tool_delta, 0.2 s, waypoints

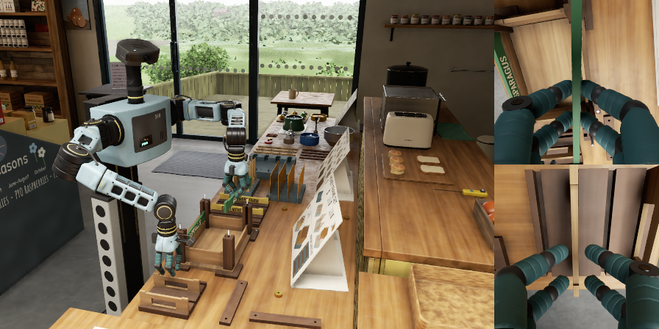R -248 802 1181, 0 100 0, -25 0 -97, 15, tips 19 -16 131, 19 16 131, -19 16 131, -19 -16 131. L -37 650 1447, 0 100 4, 92 1 -39, 1, tips 19 8 130, 19 -9 131, -19 -9 131, -19 9 130. Base. Camera 1676, 0 35 94, 100 0 0

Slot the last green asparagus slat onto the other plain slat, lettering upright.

R500500500t500500500i500500500m500500500r500500500 L469516540499500483499t500477487i500533477m500533477r500469479 B500500500
